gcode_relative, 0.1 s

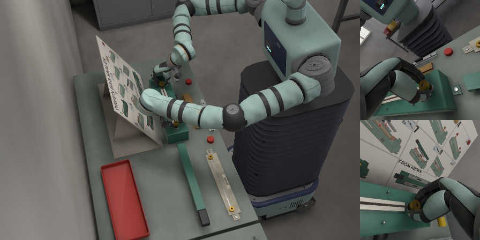R 519 -148 91, 0 0 -100, 82 -57 0, 26, tips 13 20 105, 18 59 106, 4 59 105. L 519 77 90, -1 1 -100, 91 42 0, 26, tips 13 -20 104, 17 -59 105, 4 -58 105. Base. Camera 743 1011 1245, -16 -62 -76, -96 28 -3

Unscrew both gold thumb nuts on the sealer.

T1 G91 G1 X0.3 Y0.0 Z-0.4 A0.0 B0.0 C0.0 S26.2
